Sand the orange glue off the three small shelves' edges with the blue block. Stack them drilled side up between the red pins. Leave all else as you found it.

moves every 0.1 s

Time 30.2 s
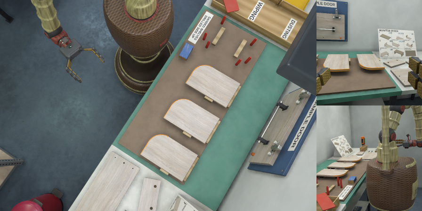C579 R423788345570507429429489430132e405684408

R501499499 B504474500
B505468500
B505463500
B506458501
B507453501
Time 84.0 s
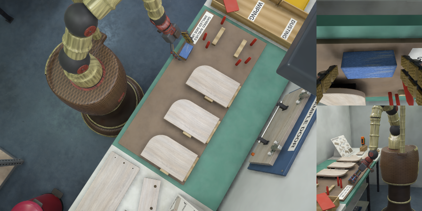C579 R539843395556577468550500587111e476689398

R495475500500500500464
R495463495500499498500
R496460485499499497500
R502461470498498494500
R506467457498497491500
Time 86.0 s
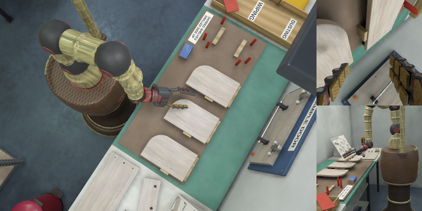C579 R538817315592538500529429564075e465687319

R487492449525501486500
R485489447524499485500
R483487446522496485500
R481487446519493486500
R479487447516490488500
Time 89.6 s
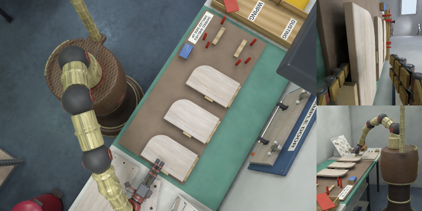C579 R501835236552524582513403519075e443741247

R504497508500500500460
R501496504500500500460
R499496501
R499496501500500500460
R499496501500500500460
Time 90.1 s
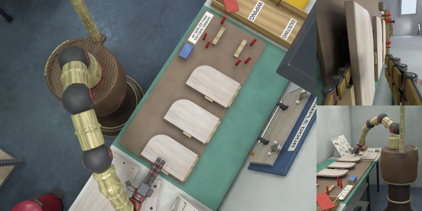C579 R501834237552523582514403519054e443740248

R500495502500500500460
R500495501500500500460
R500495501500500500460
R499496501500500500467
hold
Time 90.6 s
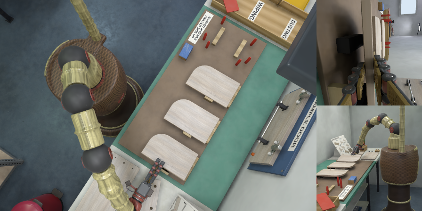C579 R501833237552523582514403519015e443739248

hold
hold
hold
hold
R499497501500500500500
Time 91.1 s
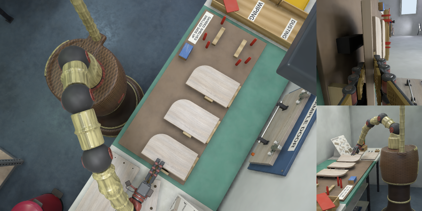C579 R501833237552524582514403519014e443739248

hold
hold
hold
R500487501
R500474501500500499500
R501456503496499496500
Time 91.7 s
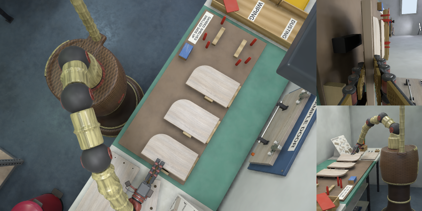C579 R501829237552525582514403520014e443734249

R502446506493497492500
R506442511488494487500
R510446519485492483500
R519458532482490478500
R527470544481488474500
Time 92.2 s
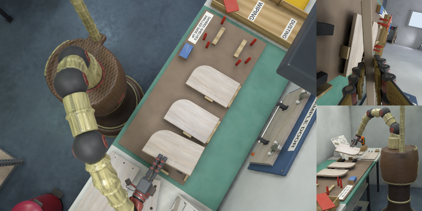C579 R506804244551532580489410542014e444708260

R533482552481487472500
R535487555480487472500
R536489558480486472500
R536489559480486471500
R536489559480486471500
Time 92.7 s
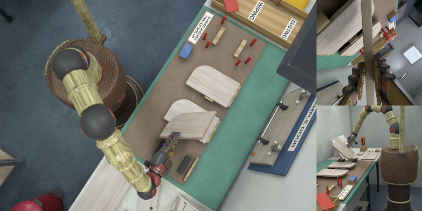C579 R524798272548537579441447561014e454694277

R535489558480486471500
R535490557480486471500
R535492556481486471500
R534495555482486470500
R534497554482485470500
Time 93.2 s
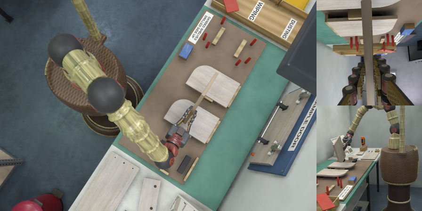C579 R542795300548542577414505551014e461686296

R533500553482485470500
R533501551482484470500
R532501551483484469500
R533501552483484469500
R532501552483485469500
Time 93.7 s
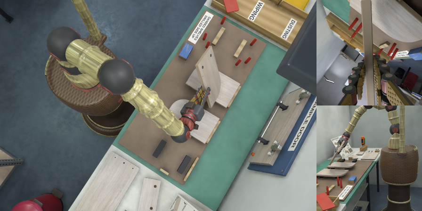C579 R559797327548542577422561516014e468687311

R532501551482485470500
R531501550482485470500
R532500550483484470500
R529500547485485472500
R524500539487488477500
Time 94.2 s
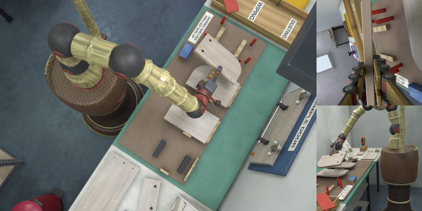C579 R575798352548542577464589474014e475691324

R513499523493493486500
R504497508498497494500
R500497499501500498500
R499497498
hold
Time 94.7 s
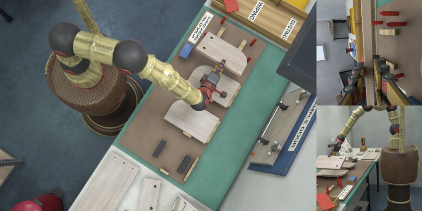C579 R579799358549542577477591465014e476693327

hold
hold
R499498499502500499500
hold
R498498498
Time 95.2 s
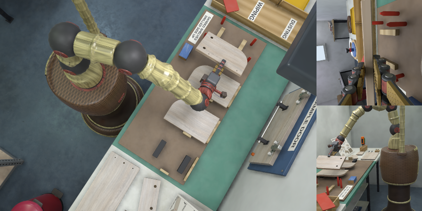C579 R579799358549541577477591466014e477693327

R498497499501500500500
Re490515502
hold
R503499508
R513502522500500500500
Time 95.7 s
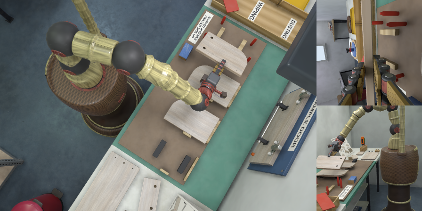C579 R580799359549541577477591466014e475695327

R522505536500500501500
R527506544499500501500
R528507547499499501500
R529506548499499501500
R525510543499500501500
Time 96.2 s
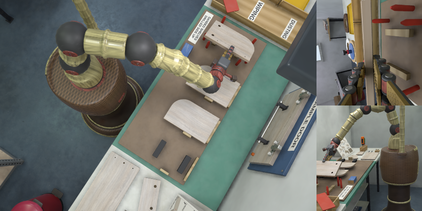C579 R594804381547545576475589463014e485700338

R519517534
R512526522
R506533511501500500500
R502534504
R500531503
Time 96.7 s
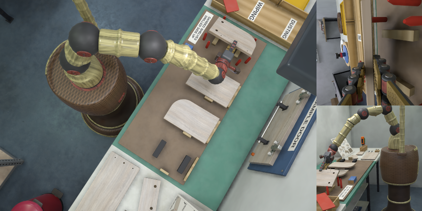C579 R601819392547546575474589462014e494712343

R500524502
R499517501
R497514498501500499510
R496515495504500496500
R494517493507500495520
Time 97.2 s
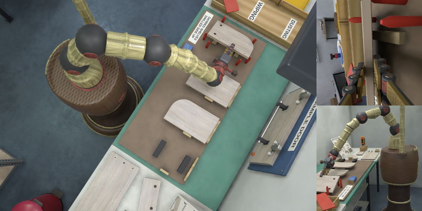C579 R601829392548543576476590464014e497721343

R494521492508500495500
R494517493501500500524
R495507496490500506500
R497493498483500510520
R495493499480500512500
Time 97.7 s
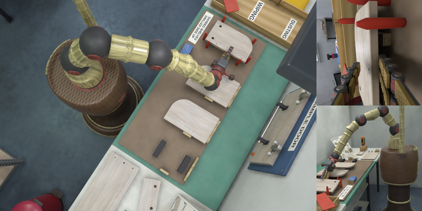C579 R599835389547547575474588460038e498722342

R498497500481500512500
R501500502484500510500
R502503502488500507500
R500504500493500504500
R498503498497500502500
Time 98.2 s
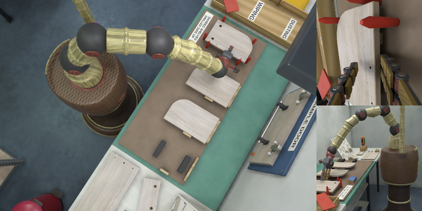C579 R599837390538570560462571441042e499712348

R496502496
R496501496
R497500498
hold
hold
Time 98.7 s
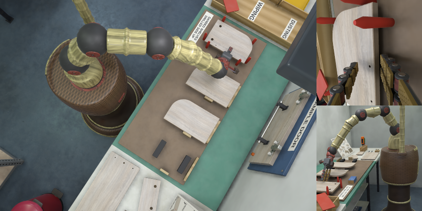C579 R599838389537571560462570440042e499713347

hold
R494489493
R490480487
R486469480501501501500
R483465476502502503534
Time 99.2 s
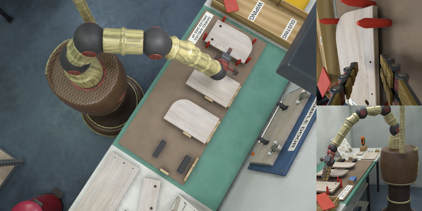C579 R596832384537571560461571441042e496707345

R480467470507507507500
R476474465512512513500
R472484459517518519500
R471488456520521522500
R470492455522522523500
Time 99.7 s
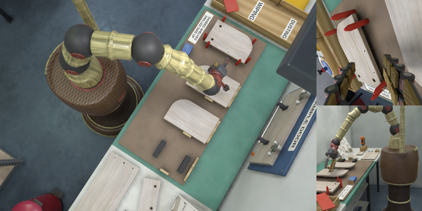C579 R584821366536566566433568469057e490696333

R471492456522522523500
R470493456522523524500
R470492456522523524500
R470492456521522523500
R470492456521522523500
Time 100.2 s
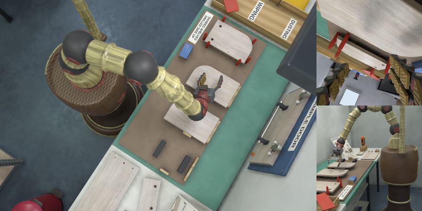C579 R569817344540554573410537522076e485694317

R470492455521522524500
R470494455522522524500
R470497454522520526500
R470500454522518527500
R470501454522516528500
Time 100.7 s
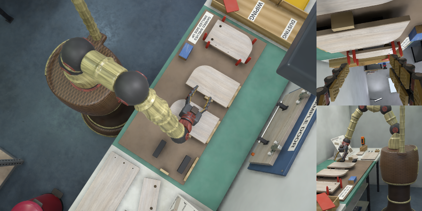C579 R555815321546545576421482559076e478694300

R470503455522514528500
R470503455522514528500
R470503454523514528500
R470503455523515528500
R471503455522514528500
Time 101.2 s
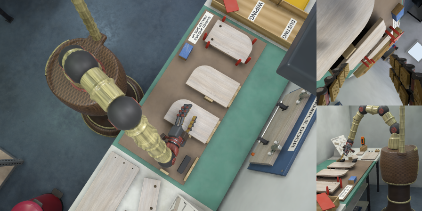C579 R540817298547537580460428556076e472700281

R471503456522514528500
R471504456522514528500
R474508461521513525500
R480514470518511521500
R490524485513507513500
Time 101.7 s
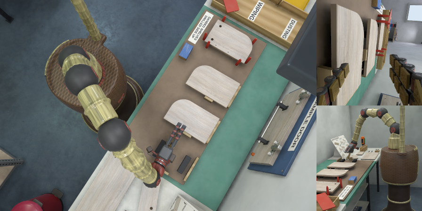C579 R527821277551528581509404528076e463710265

R498532499508503505500
R504532507504501501500
R504525508
R502513505500501499500
hold
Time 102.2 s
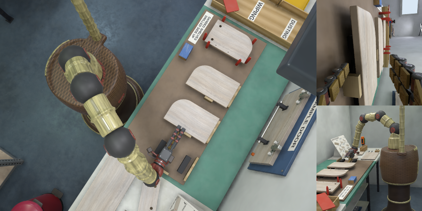C579 R527835278552524582514403519076e466724261

R499499501
hold
hold
hold
R500498502
R501498502
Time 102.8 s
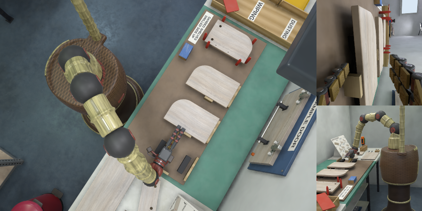C579 R527835278552524582513403519076e466724261

hold
hold
R499499501
hold
R501499504
R504498508
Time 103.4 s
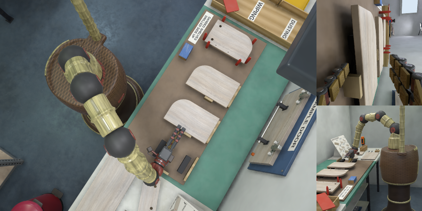C579 R528835279552524582513403519076e466724261

R507499513
R509499515
R509499516
R507499514
R504499510500500500460
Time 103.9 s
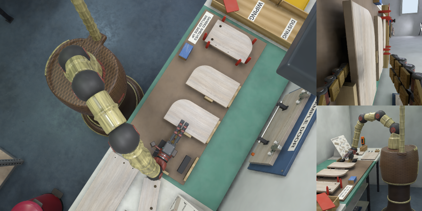C579 R532835285552524582513403520076e470723264

R502497505500500500460
R500496501500500500460
R500495500
R500496501500500500460
R500495501500500500460
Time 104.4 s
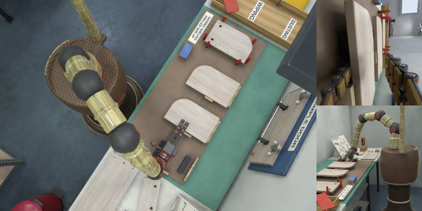C579 R532834286552524582514403519056e470722265

R500495502500500500460
R500495501500500500460
R499496501500500500460
R499497501500500500466
hold
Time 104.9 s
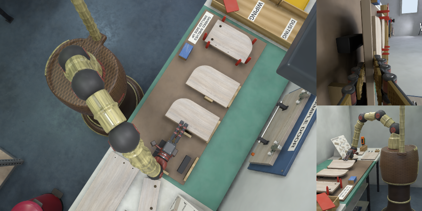C579 R532833286552524582514403519015e470721265

hold
hold
hold
hold
R499498501
